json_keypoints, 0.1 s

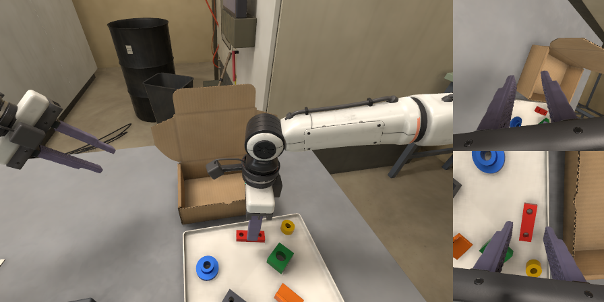R 424 -125 66, 0 0 -100, 98 -21 0, 50. L 562 199 207, 25 -56 -79, 49 -63 60, 40. Base. Head -10 40. Camera 154 -15 533, 76 -13 -64, -17 -98 0
{"right": {"points": [424.2, -124.9, 185.5, 390.4, -117.5, 65.5, 458.6, -131.8, 65.6]}, "left": {"points": [531.9, 266.6, 301.5, 576.3, 179.8, 225.3, 546.9, 217.8, 188.8]}, "base": [0.0, 0.0, 0.000], "head": [-0.175, 0.696]}

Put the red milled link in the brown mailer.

{"right": {"points": [424.2, -124.9, 173.5, 390.4, -117.4, 53.5, 458.6, -131.9, 53.6]}, "left": {"points": [531.8, 266.5, 301.5, 576.3, 179.7, 225.2, 546.9, 217.7, 188.7]}, "head": [-0.174, 0.695]}
